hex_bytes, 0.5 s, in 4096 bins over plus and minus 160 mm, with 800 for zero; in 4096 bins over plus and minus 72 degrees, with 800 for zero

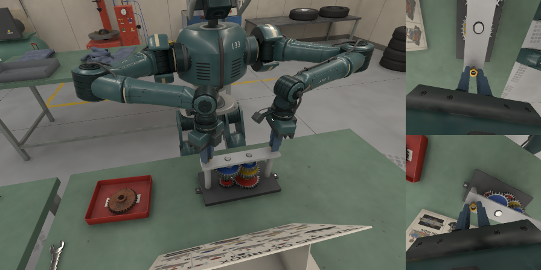R -3 473 477, 0 100 0, 65 0 76, 16. L 223 472 525, -1 100 0, -9 0 100, 16. Base. Camera 1443, -2 62 78, 100 3 0

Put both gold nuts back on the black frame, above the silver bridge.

7ED815822800800800FFF7E9802820800800800FFF800800800
